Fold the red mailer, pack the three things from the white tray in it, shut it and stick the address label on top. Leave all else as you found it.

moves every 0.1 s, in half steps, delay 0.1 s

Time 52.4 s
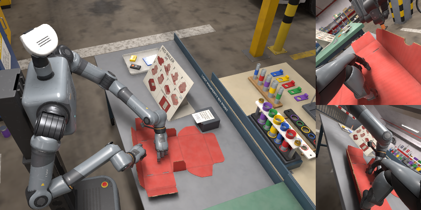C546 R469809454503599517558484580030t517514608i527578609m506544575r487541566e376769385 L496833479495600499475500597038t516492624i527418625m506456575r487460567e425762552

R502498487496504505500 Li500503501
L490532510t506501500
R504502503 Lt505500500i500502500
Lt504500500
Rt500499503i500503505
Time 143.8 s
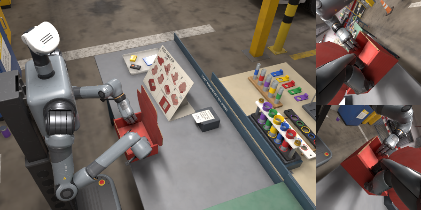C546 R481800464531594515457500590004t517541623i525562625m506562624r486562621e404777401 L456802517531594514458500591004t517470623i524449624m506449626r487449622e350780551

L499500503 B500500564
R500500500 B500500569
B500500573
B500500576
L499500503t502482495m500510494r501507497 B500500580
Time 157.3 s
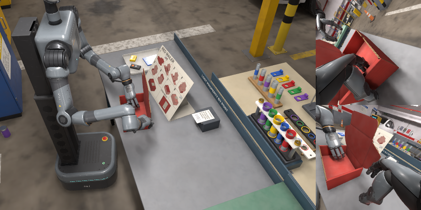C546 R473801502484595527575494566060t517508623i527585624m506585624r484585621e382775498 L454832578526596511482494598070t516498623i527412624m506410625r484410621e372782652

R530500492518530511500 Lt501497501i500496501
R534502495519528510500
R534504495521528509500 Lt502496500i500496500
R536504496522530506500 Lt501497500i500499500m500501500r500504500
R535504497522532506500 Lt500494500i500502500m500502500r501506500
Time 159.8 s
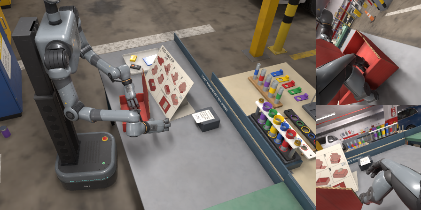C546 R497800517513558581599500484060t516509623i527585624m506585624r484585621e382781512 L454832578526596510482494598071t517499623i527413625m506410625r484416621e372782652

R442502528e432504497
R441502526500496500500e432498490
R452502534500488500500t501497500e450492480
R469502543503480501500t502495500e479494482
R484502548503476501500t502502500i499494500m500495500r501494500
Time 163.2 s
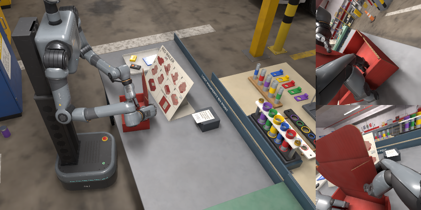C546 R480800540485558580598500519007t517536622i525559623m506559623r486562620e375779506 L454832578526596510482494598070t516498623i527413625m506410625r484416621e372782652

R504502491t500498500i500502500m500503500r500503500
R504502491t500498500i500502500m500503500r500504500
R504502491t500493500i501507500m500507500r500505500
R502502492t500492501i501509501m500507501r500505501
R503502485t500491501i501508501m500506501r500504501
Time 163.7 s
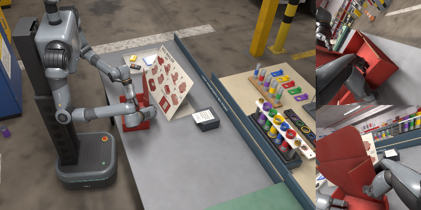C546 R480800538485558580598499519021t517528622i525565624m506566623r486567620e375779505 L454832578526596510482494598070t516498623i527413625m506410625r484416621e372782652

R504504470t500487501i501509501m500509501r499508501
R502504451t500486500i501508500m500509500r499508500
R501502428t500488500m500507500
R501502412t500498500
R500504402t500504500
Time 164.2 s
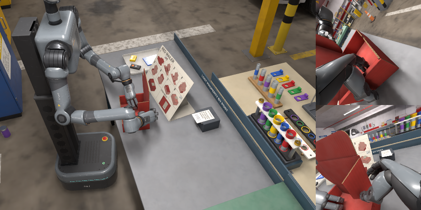C546 R480800525485558580598499519050t517510623i526577624m506577624r485577621e376777499 L454832578526596510482494598070t516498623i527413625m506410625r484416621e372782652

R499504420
R501502461
hold
hold
R488502491489490497500t500497500i500503500m500504500r500504500 L502512503i500498500
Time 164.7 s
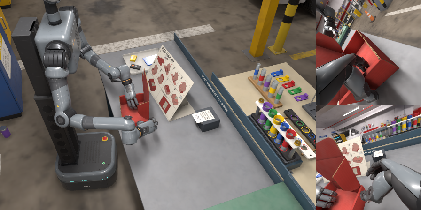C546 R479800513485558580598499519046t517515623i526578624m506578624r485577621e378775496 L454832578526596510482494598070t516499623i527413625m506410625r484416621e372782652

R471502482480480493500t500492500i501509500m500509500r499509500 L503504505506498503500t500500501i500497500m500499500r500498500
R463500479475474491500t500488500i501512500m500512500r499512500 L504494503i500496500m500498500r499494500
R461500480474474490500 L504486503505500502500t500501500i500496500m500497500r499491500
R462498485474474487500 L502480503503500501500
R463498487475474489500t500498500 L502478503501500502500
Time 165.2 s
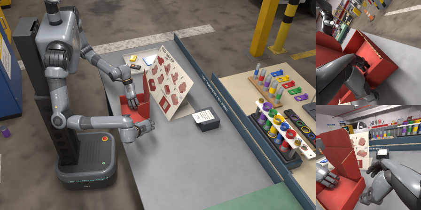C546 R471801507476574563593497538068t517504623i527589624m506589624r484589621e373771490 L455830578524596513482491598074t517499624i528408625m506408625r483409621e374782652

R465498490475474489500 L501478502499498503500
R467502494477474488500 L500480500
R471502498479474487500 L498480501498498501500
R471500502480474486500 L498480501498498501500
R474500508481472483500 L497480502497496502500
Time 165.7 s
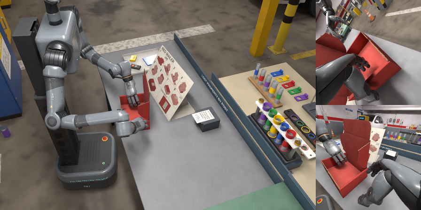C546 R462802505474589539580497559070t517503623i528590624m506590624r484590621e368768486 L455824579522597512481492598075t517499623i528407625m506407625r483407621e374782652

R477502513483472482500 L497478504497494502500
R480502518485472481500e486500503 L496480505497494502500
R482502521486472483500 L495482503497494502500
R485500522487472482500 L492482502497494502500
R485502522486472480500 L492480502497494502500
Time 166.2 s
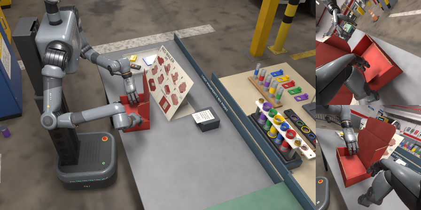C546 R456802508483597518561496579070t517503623i528590624m506590624r484590621e363767485 L453818579520597510476495597075t517499623i528407625m506407625r483407621e372782652

R483502523486472480500 L492480502497494502500
R484502525486470480500 L494480501497494502500
R486502524486472480500 L493480504497494502500
R486502524487472482500 L494480506497492502500
R485504522488472484500 L496482509497490502500
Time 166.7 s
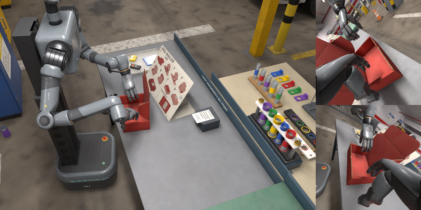C546 R453803514499600503538498593070t517503623i528590624m506590624r484590621e359766484 L451813580518598508470498595075t517499623i528407625m506407625r483407621e369782652

R487504521488474484500 L495484512495488503500
R490504519489478485500 L494486515494486506500
R493506520492478486500 L495486519492484507500
R496506521493478488500 L497486523492480509500
R496506518494482490500 L496488525492478509500e481500504
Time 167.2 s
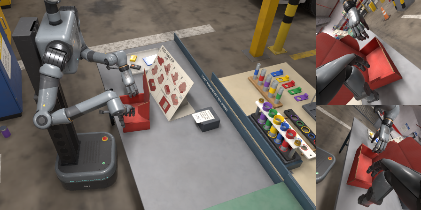C546 R450805519514599494515503599070t517503623i528590624m506590624r484590621e357764483 L450809584512599504457502590075t517499623i528407625m506407625r483407621e364782651

R498506517495484491500 L499488531490476510500e485496518
R502506515496484493500 L497490536488472511500e478496514
R504506516499484494500 L497492539488470511500
R504508516500486496500 L497494540489468513500
R504508516500486496500 L499492539487468514500
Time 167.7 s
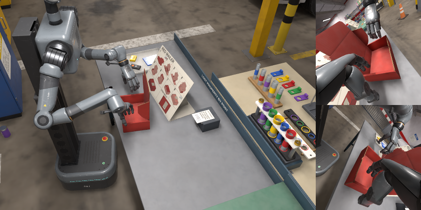C546 R451806524522597494500507600070t517503623i528590624m506590624r484590621e358764482 L449806593502600495436505576076t517499623i528407625m506407625r483407621e357782653

R505508513500486496500 L500494541487468514500
R505508513498488497500 L500494541486468512500
R505508513498490497500 L503494537486468512500e477498499
R506510510498490497500 L506494536485470511500e486496512
R506514510499492498500 L509496532484470509500t500496500i500503500m500503500r500502500e484496504
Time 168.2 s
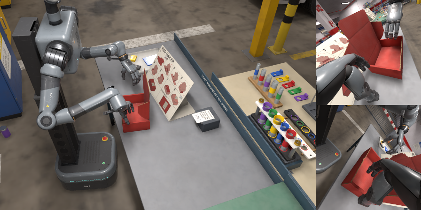C546 R453808528526596495489508599070t517503623i528590624m506590624r484590621e362764482 L449804603493598481415504553076t517499623i528407625m506407625r483407621e351781652

R508514509501492497500 L513498527482470508500t500493500i499506500m500505500r500504500e482498489
R507514508501494497500 L516498525481470506500e485498494
R505516504499496498500 L522498522480470505500t500495500i499505500m500505500r500504500e490498506
R505516504 L522500520479470503500t500496500i500502500m500501500r500505500e489498501
R507516505500498500500 L525500516478470501500t500490500i500505500m500503500e491498505
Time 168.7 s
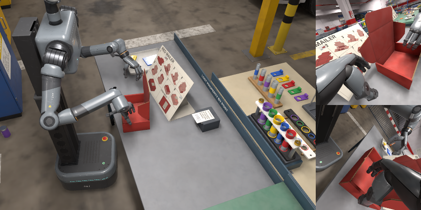C546 R454813529528596496484509598070t517503623i528590624m506590624r484590621e364765483 L453803609495592462404505526062t517492623i527414625m506413625r484412621e348781652

R508518502 L527500512477472499500t500500501i500501500e491498505
R507520501 L529500511477472499500t500502500e495498507
R505522502 L531500510477470499500e494498497
R505520502 L529500511476470498500e493500488
R505518502 L529502511476472498500e494500494
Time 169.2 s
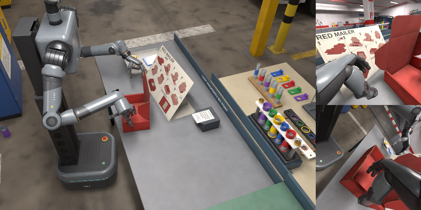C546 R456818530528596496483509598070t517503623i528590624m506590624r484590621e366767484 L462802612508582443400508497059t517491624i527415625m506415625r484415621e346780652

R507518501 L529502511477472499500e497500504
R508520502 L528502509477470499500e498498505
R508520502 L530502508477470499500e498500501
R505520502 L528502509477472499500e502500495
R505520502 L528500509476472498500e502502487
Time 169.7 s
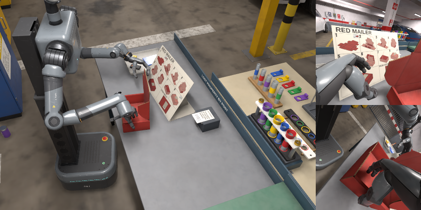C546 R458823531528596496483509598070t517503623i528590624m506590624r484590621e368768485 L471802614526567430405504469060t517491623i527415625m506415625r484415621e346780652

R505518502 L527502508477472499500e502504483
R504510500 L515502503486482499500e501504486
Le501500493
R500500500 L500500500
hold
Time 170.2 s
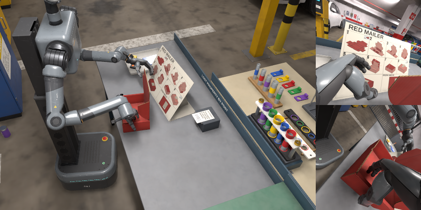C546 R460826531528596496483509598070t517503623i528590624m506590624r484590621e369769486 L475802615538557427411500454060t517492623i527415625m506415625r484415621e346781650

hold
hold
R498498501 L500498500
R497498499 L498496501
hold
hold
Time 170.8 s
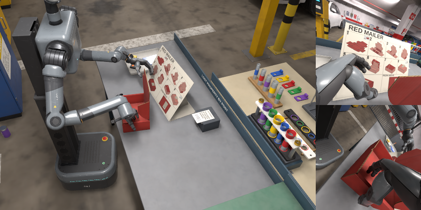C546 R459826531528596496483509598070t517503623i528590624m506590624r484590621e368769486 L475802616538557427411500454060t517492623i527415625m506415625r484415621e346781650

hold
R503512501 L504502491t500497500i500503500m500503500r500502500
R506524499501498497500 L509504479t500496500i500502500m500501500r500505500e512504498
R508530498 L519502469t501485499i499508500m500504499e523506501
R506526499 L526502460t500502500i500498500m500498500r500498500e532506496
R504516500 L518500446500496500500e523506476
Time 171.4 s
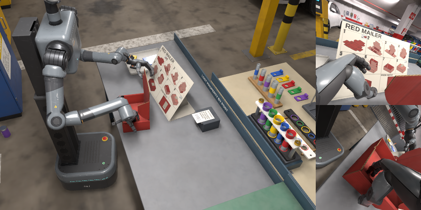C546 R460830530529596497482508598070t517503623i527590624m506590624r484590621e369769487 L478802611538557427411500454048t517483623i527420625m506418624r484419621e351782649

R504516500 L505500440501490502500e505504460
Rt500501500 L481500442e483500470
Ri500502501 L460500442t502504500e467496491
Ri500503501 L457502439497504499500t503504500e477496513
R498514501 L467500441497512499500t502498500i500503500m500503500r500502500e498498533
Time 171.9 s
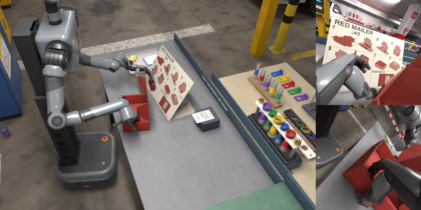C546 R461830530529596499482507598070t517502623i527588625m506590624r484590621e370770487 L474802596540558429413500451058t515489623i527415625m506415625r484415621e348781645

Ri500504500 L487502445500520500500t501492500i499509500m500509500r501508500e528500546
Rt499502500 L504502450500526500500t501488500i499512500m500512500r501512500
Rt499502501i500505500 L508502461499524503500i499512500m500512500r501512500
Rt499502501 L505502472501520502500i500503500m500502500r501506500
Ri501506500 L504502479500516500500t502483496i499509498m500504498r500504500
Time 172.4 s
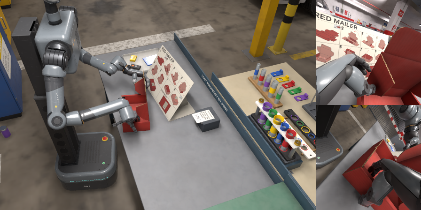C546 R461830530529596499482507598069t517503624i527588625m506590624r484590621e370769487 L471802583526557422405500468033t516477623i526428625m506428625r485427621e358781657

L504500482500514500500t503474492i499514496m500507497r500504500
Rt500503500 L502500483500514500500t503473491i499516496m500510497
Ri501506499 L502500483500512500500
L503500485498508501500t502487495i499514496m500510498r500503500
Ri501507499 L502500483498506501500t502489496i499514496m500510498r500505500
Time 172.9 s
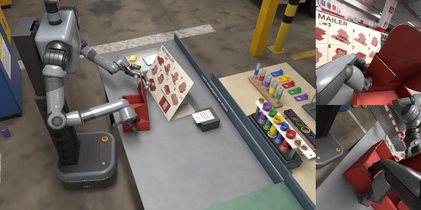C546 R461830530529596499482507598068t517504624i527588625m506590624r484590621e370769487 L471803580516558420402500480007t517457618i525436623m506432623r486432621e365780663

R498514501i501507500 L501500481t502488496i499514496m500510498r500506498
Rt500501500 L501498481t502487496r500506498
Ri501508500 L501500481t502487495i499511497m500507499
L502500478498502501500t502486494i499511497m500508499r500504499
R498516501 L502500478i499512496
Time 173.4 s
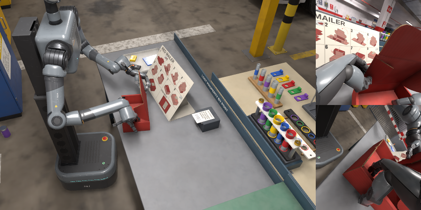C546 R461830530529596499482507598069t517504624i527588625m506590624r484590621e370769487 L472802579516558420402500481001t517456619i525441622m506437623r486435620e367780663

Ri501509499 L502502478t502485494i499513496m500509498
Ri501510499 L502504478498502501500t503484493m500509497
L503502480
L503502480
R497516504
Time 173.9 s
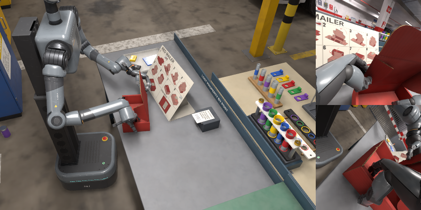C546 R461830530530595499482507598070t518503623i527589625m506590624r484590621e370769487 L473802578515558420402501482000t517456619i525442623m506437624r486435621e368780662

Ri501510499 L502504483
Rt498502500
hold
Ri501510499 L497502483
Rt498502501
Lt502488495i499510496m500507497r500503499
R497516506 L497502486t501496498i500503499m500503499r500501500
R497516506i501510499 L496502489t500501500i500499500m500499500r500499500
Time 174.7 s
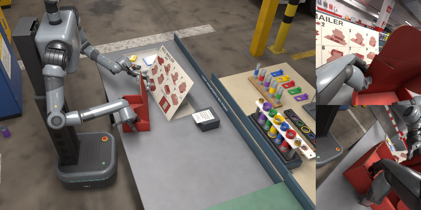C546 R461830530530595499483507598071t517502624i527590625m506590624r484590621e369769487 L474802578515558420402500482000t516456619i525442623m506437623r486435621e369780662

Rt499502500i501506499m500499500r500499500 L495502491t500501500i500499500m500499500r500499500
Rt500505500i500499500m500498500r501494500 L496502493t500502500i500499500m500499500r500498500
Rt501509500i500495500m500497500 L496502497t500502500i500499500m500499500r500498500
Rt501511500i500494500m500497500 L497502499t501509501i500495500m500495500r500495500
Rt500506500i500496500m500499500 L497502499t501515503i501492500m500494500r499494500
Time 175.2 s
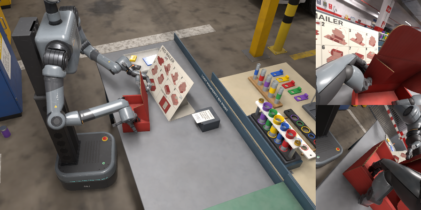C546 R461830530530595499483507598067t517505624i527589625m506588624r484585621e369769487 L473802578515558420402500482009t515460620i525437624m506433624r485430621e368780663

Rt500502500i500498500 L496502505t502515503m500496500r500497500
Rt500499501i500499501m500501501 L490502519t502520503i501489501m500492500r499492500
Rt500498501 L487502537t502521502i501487501m500489500r499492500
Ri500500501m500502500 L478502558t501514500m500490499r499494500
Rt500499500 L470500574t499502500i500497500r500499500
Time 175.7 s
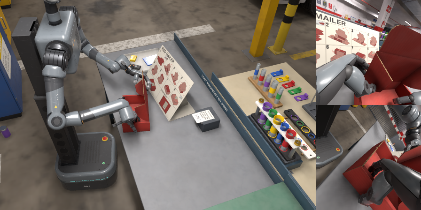C546 R461830530529596499482506598069t517503624i527588625m506588625r484584621e370769487 L470802583514558419402500482050t518487624i527420625m506420624r484420621e364777669

Ri500501500 L466500586t499496500i500502500m500502500r500503500
L466502586t499495500i500504500m500506501
L479502556i500503500
L495500519
L504500500i500501500
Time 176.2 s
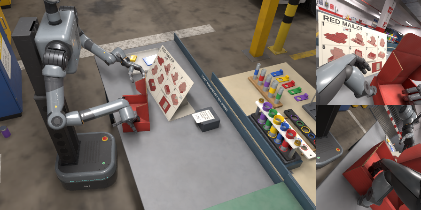C546 R461830531529596499482507598071t517501623i527588625m506589624r484584621e370769487 L462802602515557419402500482046t517485624i526422625m506422625r485422621e355769682

hold
hold
hold
Rt500501500 L503504501
L504504500
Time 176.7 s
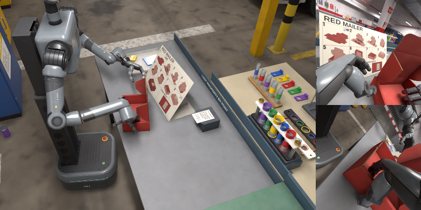C546 R461830530529596499482507598071t517501623i527588625m506589624r484584621e370769487 L462802601515557419402500482045t517484623i526422625m506422625r485422621e355769682

hold
L503502501
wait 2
Lt500502501i500497500
Lt499514501i502484498m500491499r500497500
Lt499533497i503468494m500475497r498482499
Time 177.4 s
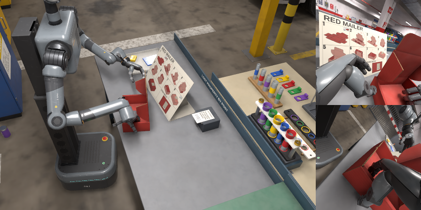C546 R461830531529596499482506598071t517501623i527588625m506589624r484584621e370769487 L462803601514557419402500482052t517488624i527418625m506421625r485421621e355769682

Lt500544487i504460487m500458489r497467494
L503502501t501538483i504465485m500461487r496458487
Lt501523485i503477487r497469488
Lm500485491
L503500501t500504496r499490493
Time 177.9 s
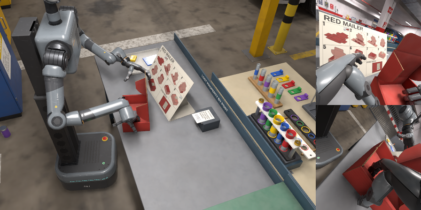C546 R461830531529596499482507598071t517501623i527588625m506589624r484584621e370769487 L463803601514557419402500482096t517536608i532371608m506374611r480376609e355769682

hold
R493492499496504500500 L494500522506504503500t500495504i499508506m500507506r501506505e511474535
R484450495496514500500e468494495 L480498557517512509500t500491509i498514511m500512510r501512509
R479410491496518500500t500502500i500501500m500501500r499506500e458486487 L468496582526518513500t500489509m500512509r501512509
R468398493e462480482 L461494591528520514500t500493505i499506504m500505504r501505504
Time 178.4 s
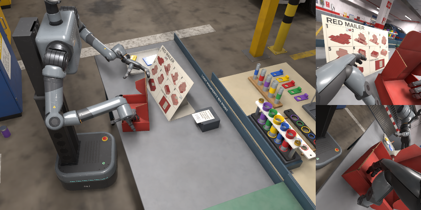C546 R458821529528596495490508599071t517502623i527589625m506589624r484585621e364768486 L459803612505567426401496489096t517529614i530381616m506380617r481381613e359757697

R468412488499508503500 L463494590527520512500t500496502i500503502m500504503r500502502
R477436479502514508500 L468496587527520512500t500498501r500501501
R485462469503522514500 L477498582526522510500m500502501
R490480462504528519500 L484500578525524509500t500499500
R494488460504530519500 L490500577525524504500i500501500
